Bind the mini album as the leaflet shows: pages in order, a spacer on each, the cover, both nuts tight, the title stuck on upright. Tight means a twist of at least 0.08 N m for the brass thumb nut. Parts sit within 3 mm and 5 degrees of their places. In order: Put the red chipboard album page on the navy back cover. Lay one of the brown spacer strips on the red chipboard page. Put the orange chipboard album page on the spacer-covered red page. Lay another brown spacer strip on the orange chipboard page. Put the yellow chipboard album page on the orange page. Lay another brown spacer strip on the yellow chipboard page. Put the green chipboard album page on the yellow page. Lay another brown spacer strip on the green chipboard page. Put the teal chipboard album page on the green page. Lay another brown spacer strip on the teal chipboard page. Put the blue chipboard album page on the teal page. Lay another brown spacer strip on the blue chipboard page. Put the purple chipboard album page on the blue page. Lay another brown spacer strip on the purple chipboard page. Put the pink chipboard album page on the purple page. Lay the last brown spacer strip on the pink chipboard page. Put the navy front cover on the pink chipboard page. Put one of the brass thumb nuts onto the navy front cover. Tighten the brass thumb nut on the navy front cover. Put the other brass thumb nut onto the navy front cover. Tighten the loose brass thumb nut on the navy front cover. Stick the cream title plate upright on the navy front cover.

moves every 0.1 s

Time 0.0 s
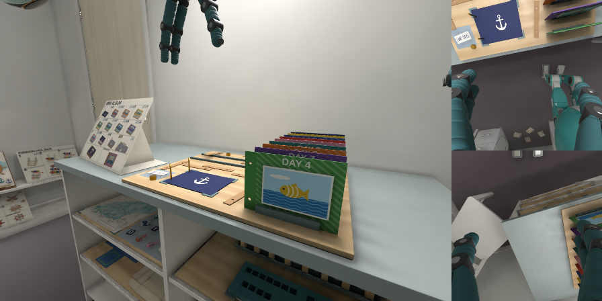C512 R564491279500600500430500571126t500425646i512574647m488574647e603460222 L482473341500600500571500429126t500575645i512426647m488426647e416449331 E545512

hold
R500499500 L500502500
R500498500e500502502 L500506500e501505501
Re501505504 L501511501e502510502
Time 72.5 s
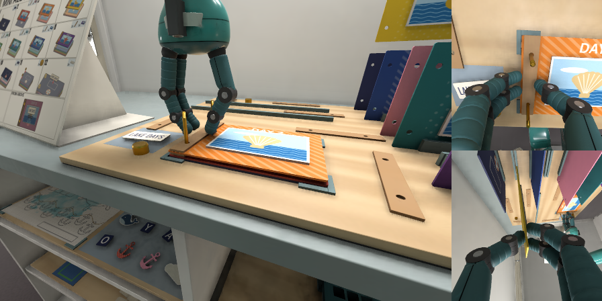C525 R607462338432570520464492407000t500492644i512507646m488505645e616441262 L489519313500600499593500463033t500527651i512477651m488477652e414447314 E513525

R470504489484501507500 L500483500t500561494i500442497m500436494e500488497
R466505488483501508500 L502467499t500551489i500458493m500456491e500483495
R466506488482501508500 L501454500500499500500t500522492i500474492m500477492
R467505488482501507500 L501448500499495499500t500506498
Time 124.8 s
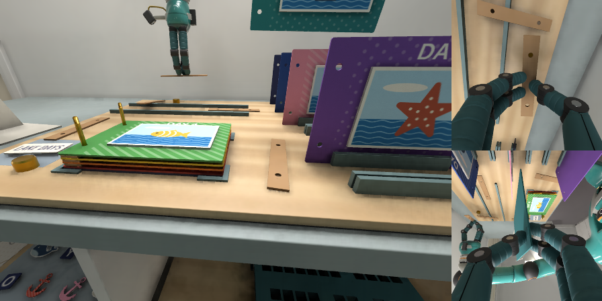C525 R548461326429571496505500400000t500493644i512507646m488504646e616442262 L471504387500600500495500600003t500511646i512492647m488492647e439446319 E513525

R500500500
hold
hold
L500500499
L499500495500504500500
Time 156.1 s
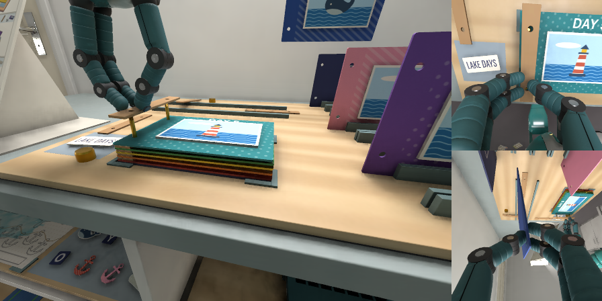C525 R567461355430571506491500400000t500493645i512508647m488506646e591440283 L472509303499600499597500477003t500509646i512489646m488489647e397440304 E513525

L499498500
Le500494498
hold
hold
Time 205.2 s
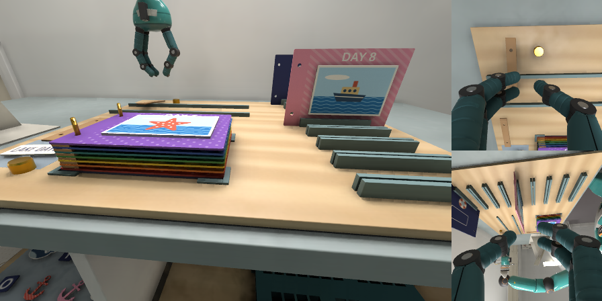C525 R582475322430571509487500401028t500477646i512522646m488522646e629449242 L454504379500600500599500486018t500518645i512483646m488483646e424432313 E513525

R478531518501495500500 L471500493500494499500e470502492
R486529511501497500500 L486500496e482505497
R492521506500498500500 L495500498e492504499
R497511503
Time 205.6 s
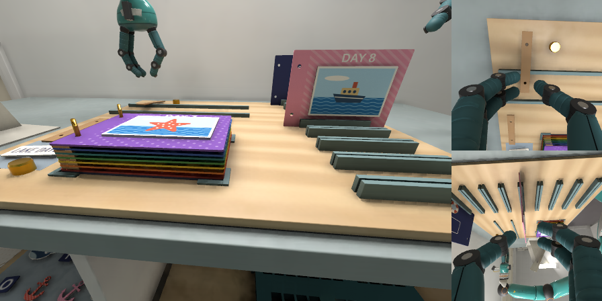C525 R577486326430571506491500400028t500477646i512522646m488522646e627453249 L448504378501600500599500489018t500518645i512483646m488483646e416433310 E513525

hold
hold
hold
R496504502 L500507504498500501500t500501500i500498500m500499500
R492508504 L500516509495500501500
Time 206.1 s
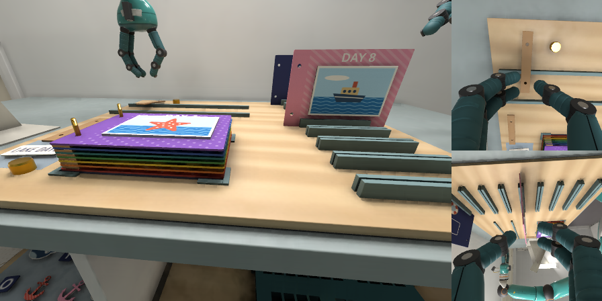C525 R576487327430571506491500400028t500477646i512522646m488522646e627454250 L448505378500600499599500489018t500518645i512483647m488483646e417435311 E513525

R487514505 L500526513492500501500
R483518506 L499532514492500501500t500501500
R481519504 L500531508495500501500
R483517502 L500524501498500501500
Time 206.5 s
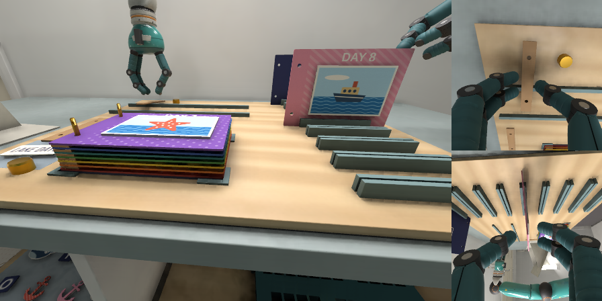C525 R569494329430571506491500400028t500477646i512522646m488522646e626457253 L448517382499599488599500489021t500520645i512482647m488482646e428448318 E513525

R487512500 L499514499
R491509500 L500507499
hold
L500501500
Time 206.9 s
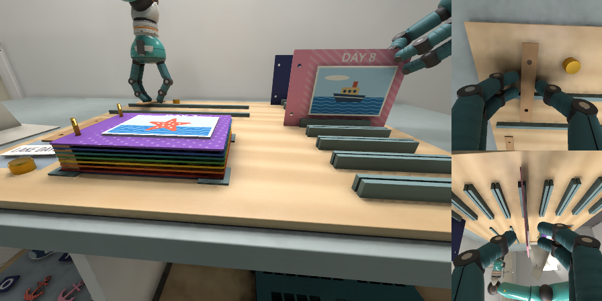C525 R565498329430571506491500400028t500477646i512522646m488522646e625459254 L448522382498599488599500489021t500520645i512482647m488482646e428450318 E513525

R500500500
hold
Rt500505500i500496500m500496500 Lt500496500i500504500m500503500
Rt500506500i500495500 Lt500495500i500505500m500504500
Rt500506500m500495500 Lt500495500i500505500m500504500
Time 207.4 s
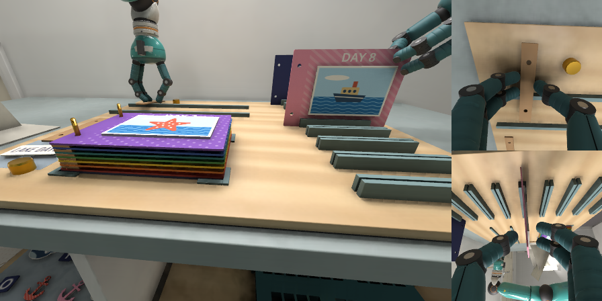C525 R565498329430571506491500400021t500481646i512519646m488519646e625459254 L448522382498599488599500489016t500517646i512484647m488484646e428450318 E513525

Rt500506500i500495500m500495500 Lt500495500i500505500m500504500
Rt500506500i500495500m500495500 Lt500500499i500500499m500505500
Rt500506500i500495500m500495500 Lt500497499i500502499m500502500
Rt500506500i500495500m500495500 Lt500494497i500504498m500503498
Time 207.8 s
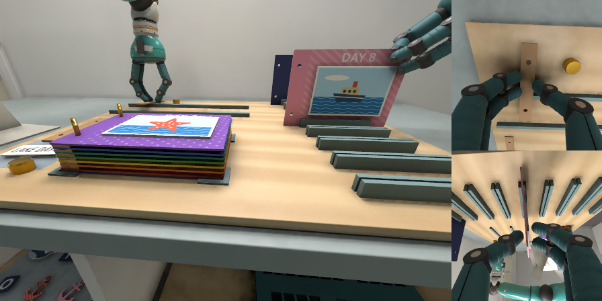C525 R565498329430571506491500400009t500488646i512514647m488514646e625459254 L448521382498599488599500490012t500515645i512486646m488486647e428450318 E513525

Rt500506500i500495500m500495500 L500500500t500494498
Rt500505500i500495500m500495500 Li500504499m500503498
Rt500501500i500495500m500495500
Rt500500499i500500499m500495500 Lm500501500
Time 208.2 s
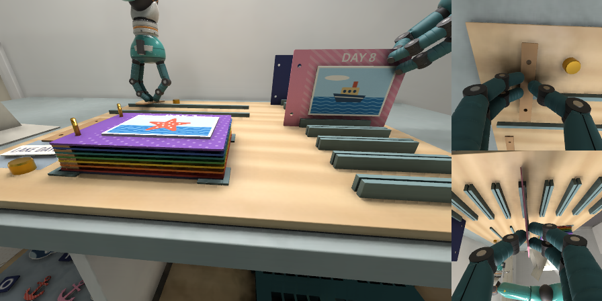C525 R565498329430571506491500400001t500492647i512510647m488509647e625459254 L448521382498599488599500490004t500510644i512489645m488489645e428450318 E513525

R500500500t500508497i500495498m500497499 Lt500499500
Rt500519491i500488495m500490495
Rt500527484i500481491m500483490
R500499500t500527483i500479490m500480489
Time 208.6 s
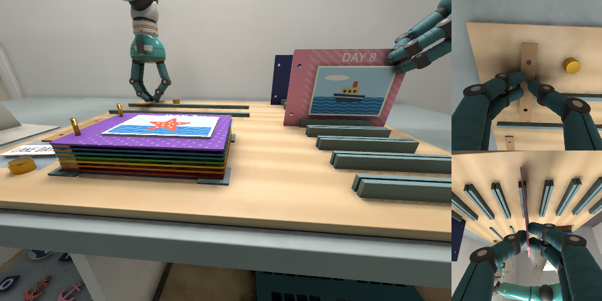C525 R565498329430571506491500400000t500494645i512509646m488508646e625459254 L448521382498599488599500490004t500510644i512489645m488489645e428450318 E513525

R500495500i500479489 L500500500
R500488500501500501500 L500497500
R500475501e500487498 L500490500
R501465500i500480490e498484500 L500482500
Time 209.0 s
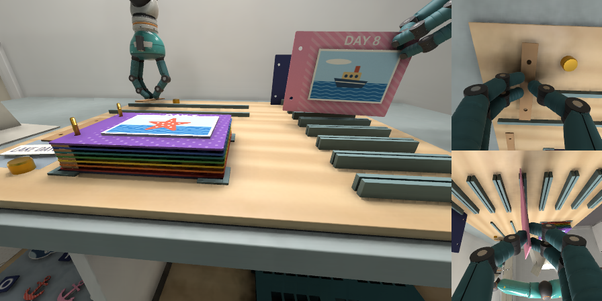C525 R565490329429570507491501400000t500495645i512508646m488507646e625456254 L448518382498599488599500489004t500510644i512489645m488489645e428449318 E513525

R500457500e496483502 L500471500
R500454500 L500464500
R500452500 L500469500
R500453500500500500500 L500479500
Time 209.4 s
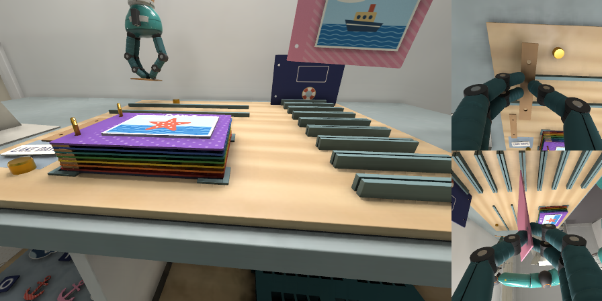C525 R565470329429570507491501400000t500495645i512509646m488507646e623449255 L448505382498599488599501490004t500510644i512489645m488489645e429443317 E513525

R500464500 L501490500
R500475500
R500488501 L500500500
hold
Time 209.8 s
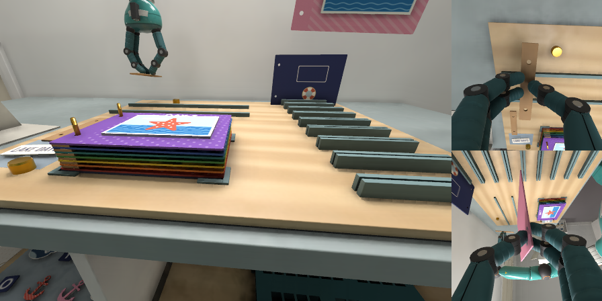C525 R565461329429570507491501400000t500495645i512509646m488507646e621445257 L448504382498599488599501489004t500510644i512489645m488489645e429442317 E513525

R500500500
hold
B500500501
B500500511
B499500528
B499500542
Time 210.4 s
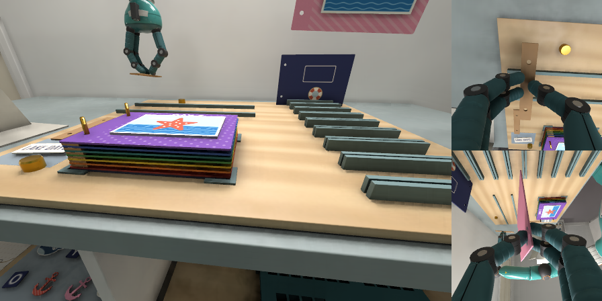C525 R566461329429570507491501400000t500495645i512509646m488507646e621445257 L448504382498599488599501489004t500510644i512489645m488489645e429442317 E513525

B499500545
B499500535
B499500518
hold
